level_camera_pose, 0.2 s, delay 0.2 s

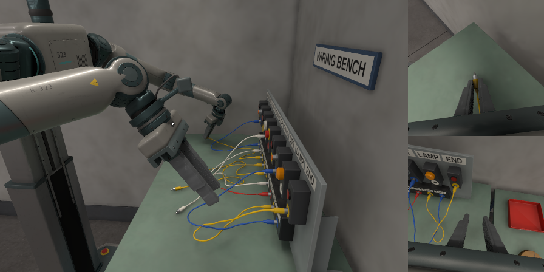R 5 286 407, 57 82 -6, -11 0 -99, 34. L -6 561 1345, -38 88 30, 61 -1 79, 12. Base. Camera 607, -1 38 92, 100 3 0
R501572352557582494489500401034 L498640586462588530561499579012 B500500500

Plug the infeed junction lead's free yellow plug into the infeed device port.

L500629586473588540583500556000
